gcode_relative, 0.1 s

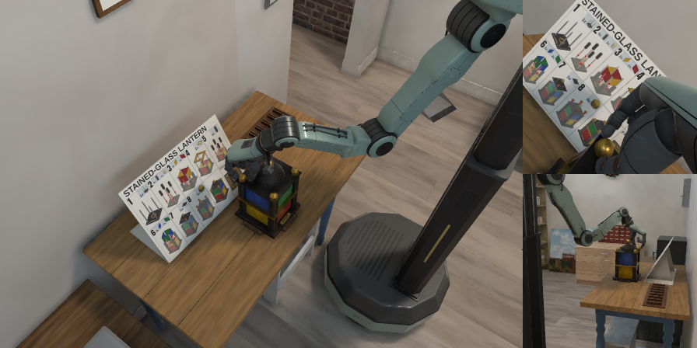R 493 471 219, 0 -1 -100, 97 24 0, 15, tips 15 33 149, 25 79 150, 8 54 83, -13 50 76. Base. Camera -16 1113 1285, 34 -51 -79, -82 -57 1

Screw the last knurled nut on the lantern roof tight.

G91 G1 X0.0 Y0.0 Z0.0 A0.0 B0.0 C0.0 S3.6
M100 (thumb) -2.5 3.0 -0.4
M100 (index) 2.4 -3.4 -0.4
